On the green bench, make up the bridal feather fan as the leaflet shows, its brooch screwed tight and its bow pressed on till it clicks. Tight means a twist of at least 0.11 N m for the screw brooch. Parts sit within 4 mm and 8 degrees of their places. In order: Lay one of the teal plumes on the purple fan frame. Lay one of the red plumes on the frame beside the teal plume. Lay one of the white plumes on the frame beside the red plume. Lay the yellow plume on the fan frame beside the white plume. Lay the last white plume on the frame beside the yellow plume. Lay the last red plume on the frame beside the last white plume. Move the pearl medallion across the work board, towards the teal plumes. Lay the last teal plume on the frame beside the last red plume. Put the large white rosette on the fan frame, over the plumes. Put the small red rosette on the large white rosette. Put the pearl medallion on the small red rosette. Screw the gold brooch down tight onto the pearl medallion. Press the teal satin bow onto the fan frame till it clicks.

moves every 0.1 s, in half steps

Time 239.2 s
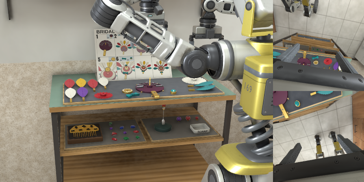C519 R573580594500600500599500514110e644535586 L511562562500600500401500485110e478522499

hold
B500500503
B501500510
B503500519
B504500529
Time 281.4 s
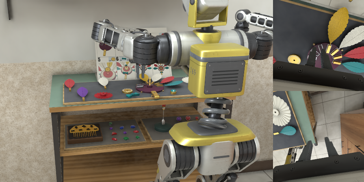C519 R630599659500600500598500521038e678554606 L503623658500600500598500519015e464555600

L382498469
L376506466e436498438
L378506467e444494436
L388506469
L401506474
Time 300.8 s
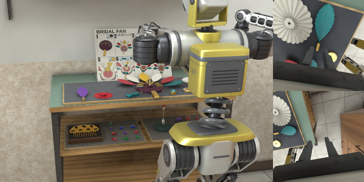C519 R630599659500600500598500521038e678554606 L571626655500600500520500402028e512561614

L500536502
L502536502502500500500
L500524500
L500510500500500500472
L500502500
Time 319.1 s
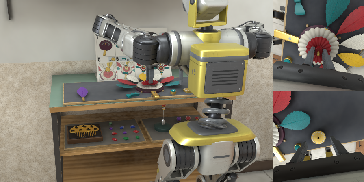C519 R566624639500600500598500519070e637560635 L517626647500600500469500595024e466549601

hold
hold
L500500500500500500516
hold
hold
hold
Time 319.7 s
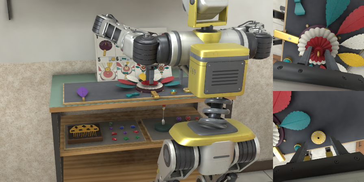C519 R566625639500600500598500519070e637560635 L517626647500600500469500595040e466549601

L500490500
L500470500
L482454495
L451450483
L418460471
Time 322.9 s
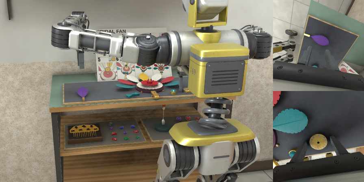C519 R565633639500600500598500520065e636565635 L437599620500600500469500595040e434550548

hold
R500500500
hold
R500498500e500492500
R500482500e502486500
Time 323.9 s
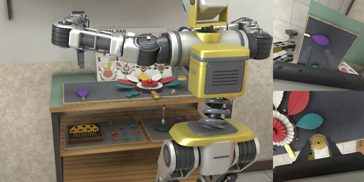C519 R554617641500600500598500519049e628556637 L437599620500600500469500595040e435549548

R375486520498506500500
R375498520500506500500
R385502519502504500500e381500485
R397502518502504500500
R423502515
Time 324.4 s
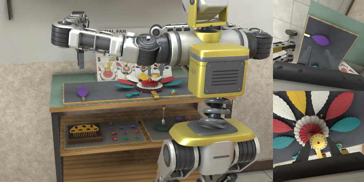C519 R525616646501600499599499514049e595557635 L437599620500600500469500595040e435549548

R451502511502502502500
R478500507
hold
R500502502
hold
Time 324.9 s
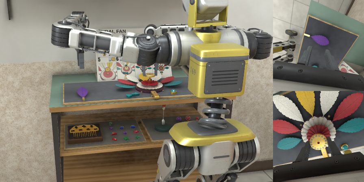C519 R518617647500600500599500514049e589558632 L437599620500600500469500595040e435549548

hold
R500508502
R500516502
R500520500
R500518500
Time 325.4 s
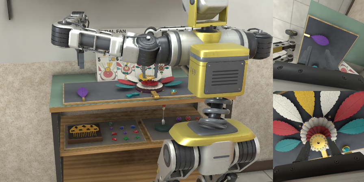C519 R518620647500600500599500514049e588560632 L437599620500600500469500595040e435549548

R500518500
R500520500
hold
R500504500
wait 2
R500500500500500500515
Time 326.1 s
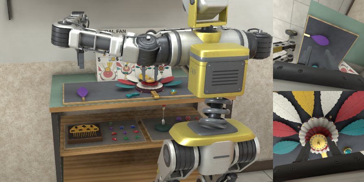C519 R518623647500600500599500514049e588562632 L437599620500600500469500595040e435549548

hold
hold
hold
R500490500
R500474500
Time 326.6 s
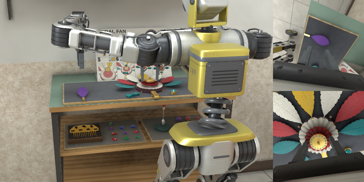C519 R518622647500600500599500514064e588561632 L437599620500600500469500595040e435549548

R504462498500486500500
R510460495500458500500
R517470489500432500484e518478507
R521488485498416500500
R523498485500408498500
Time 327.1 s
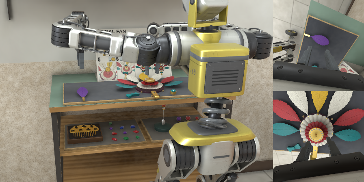C519 R521614645500600500583500556048e593557634 L437599620500600500469500595040e435549548

R523502485500404500500
R523500485500404500500e526498508
R525500485500404500500e522498507
R523500483500404500500e526498506
R523500483500404500500
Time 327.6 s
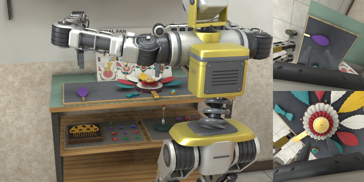C519 R528615641500600500506500600048e600557636 L437599620500600500469500595040e435550548

R525502485500404498500
R525504485500404498500
R525508483498404500500e524502505
R525512483498404500500 Le500492500
R527516482500404500500
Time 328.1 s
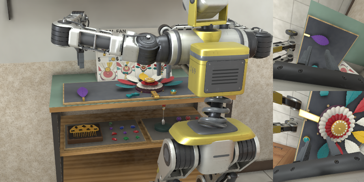C519 R534616637500600500424500565048e607558637 L437599620500600500469500595040e435549548

R529520482500404500500e526510504
R527516482500404500500e526502504 Le500500502
R529522482500406500500e524508503
R527522484500410500500e524508501
R525520483500414500500
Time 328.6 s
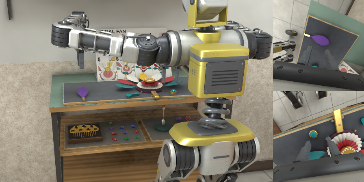C519 R542622631500600500402500481048e614561638 L437599620500600500469500595040e435549548

R521518485500430500500
R515512491500452500500
R508506494500472500500
R502502498500488500500
R500500500
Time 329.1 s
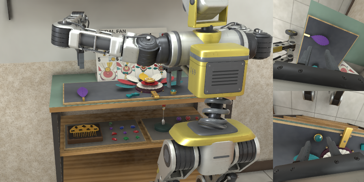C519 R546625629500600500417500444048e617562638 L437599620500600500469500595040e435549548

hold
hold
R500514500
R500530502
R500540502
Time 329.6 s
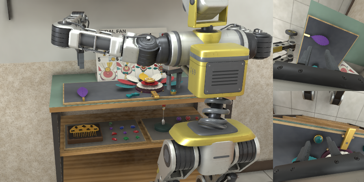C519 R546629629500600500417500444048e617564638 L437599620500600500469500595040e435549548

R500538500
R500526500
R500510500500500500472
R500502500
hold
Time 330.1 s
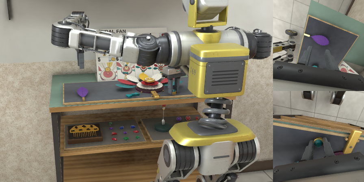C519 R546633629500600500417500444027e617567638 L437599620500600500469500595040e435549548

hold
R500498500
R500482500500500500492
R498462502
R490436507
R473422516e478454501 Le500500502
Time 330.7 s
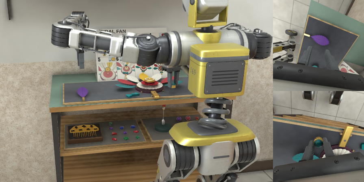C519 R544623631500600500417500444027e616563638 L437599620500600500469500595040e435549548

R440438538
R410468557
R404490560
R413498555
R433502542
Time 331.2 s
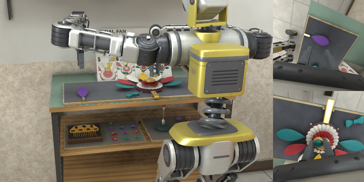C519 R522616644501600499417500444027e595559635 L437599620500600500469500595040e435549548

R456504527
R481504515
R496502504
R500500500
hold
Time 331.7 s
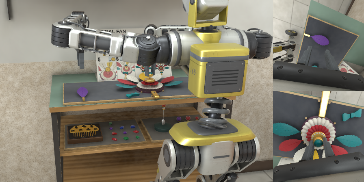C519 R518617647500600500417500444027e589560633 L437599620500600500469500595040e435549548

R500502502
R500508502
R500514500
R500516500
R500516500
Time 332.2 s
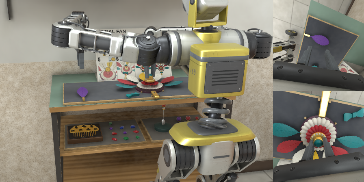C519 R518620647500600500417500444027e588561632 L437599620500600500469500595040e435549548

hold
R500504500500508500500
R500504500500548500500e502498500
R500504500500592500500
R500504500500612500500e498496500 Le500500498
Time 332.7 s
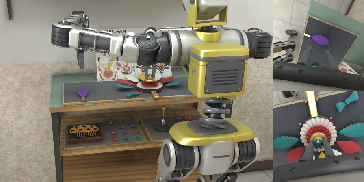C519 R518620647500600500401500487027e588561632 L437599620500600500469500595040e435549548

R500504500500616500500
R500504500500618500500
R500504500500618500500e498498502
R498504500500616500500
R498504500500616500500
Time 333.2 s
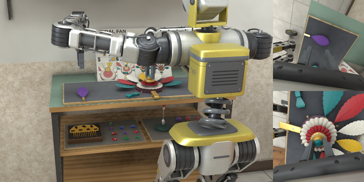C519 R518620647500600500443500582027e588561632 L437599620500600500469500595040e435549548

R498504500500616500500
R498504500500616500500e498496502
R498504500500618500500
R498504500500618500500 L500502500
R498504500500616500500e498500502
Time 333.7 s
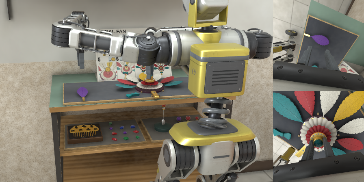C519 R518620647500600500547500588027e588561632 L437599620500600500469500595040e435549548

R500502500500616500500
R500502500500616500500
R500502502500616500500e498496500 Le500500498
R500502502500616500500
R500502502500616500500
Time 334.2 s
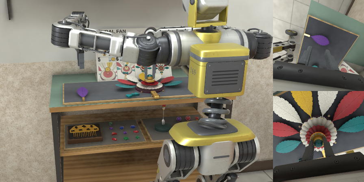C519 R518620647500600500600500498027e588560632 L437599620500600500469500595040e435549548

R500502502500616500500e496498500
R500502502500616500500
R500502502500616500500e498494498
R500502500500616500500
R500502500500614500500
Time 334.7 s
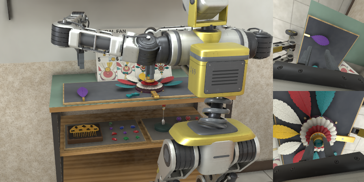C519 R518620647500600500544500410027e588559632 L437599620500600500469500595040e435549548

R502502500500606500500
R502502500500568500500e500494500
hold
hold
hold
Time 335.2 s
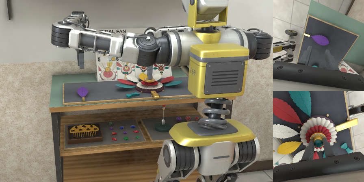C519 R518620647500600500505500400027e588558632 L437599620500600500469500595040e435549548

R500502500500500500515
hold
hold
hold
R500500500500492500500
R500500500500450500500
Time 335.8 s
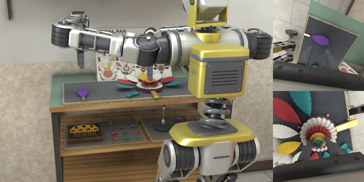C519 R518620647500600500507500400042e588559632 L437599620500600500469500595040e435549548

R500500500500406500500
R500500500500386500500
R500500500500382500500e498498500
R500500500500382500500
R500498500500382500500
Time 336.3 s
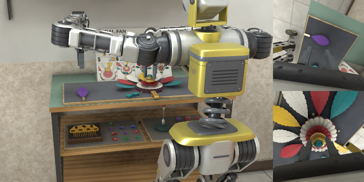C519 R518620647500600500588500453042e588559632 L437599620500600500469500595040e435549548

R500500500500382500500
R500500500500382500500e498500500 Le500502500
R500500500500382500500
R500500500500380500500
R500500500500380500500e498502502
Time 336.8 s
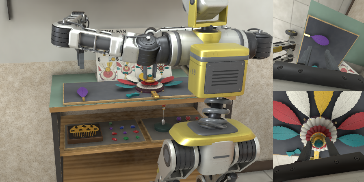C519 R518620647500600500580500560042e588561632 L437599620500600500469500595040e435549548

R500500500500382500500
R500500500500382500500
R500500500500382500500e498498502
R500500500500382500500
R500498500500382500500
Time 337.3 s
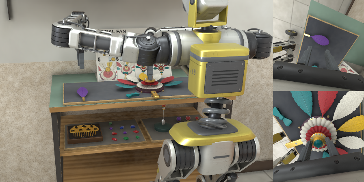C519 R518620647500600500481500598042e588561632 L437599620500600500469500595040e435549548

R500500500500382500500e498498502
R500500500500382500500
R500500500500382500500
R500500500500382500500
R500500500500382500500e500496500
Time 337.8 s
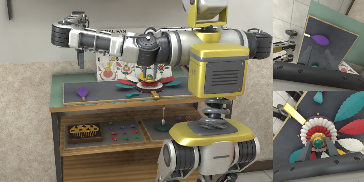C519 R518620647500600499403500526042e588562632 L437599620500600500469500595040e435549548

R500500500500382500500
R500498500500382502500
R500500500500388502500
R500500500500418500500e498496500
R500500500500454500478
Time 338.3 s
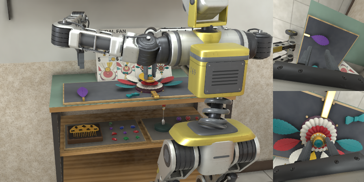C519 R518620647500600500427500432042e588561632 L437599620500600500469500595040e435549548

R500500500500480500500
hold
hold
R500500500500508500500
R500500500500548500492
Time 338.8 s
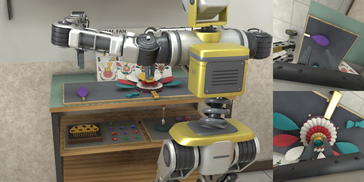C519 R518620647500600500431500427027e588561632 L437599620500600500469500595040e435549548

R500500500500590500500
R500502500500608500500e500496502
R500502500500610500500
R500502500500612498500
R500502500500612500500
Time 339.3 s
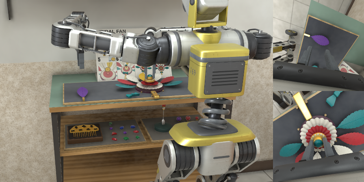C519 R518620647500600500401500515027e588561632 L437599620500600500469500595040e435549548

R500502500500612500500e500494502
R500502500500612498500
R500502500500612498500
R500502500500610500500
R500502500500610500500
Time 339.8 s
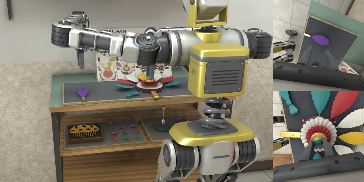C519 R518620647500600500464500593027e589561633 L437599620500600500469500595040e435549548

R500502500500612498500e498496500
R500502500500612500500
R500502500500612500500
R500502500500612500500e498498500
R500502500500612500500
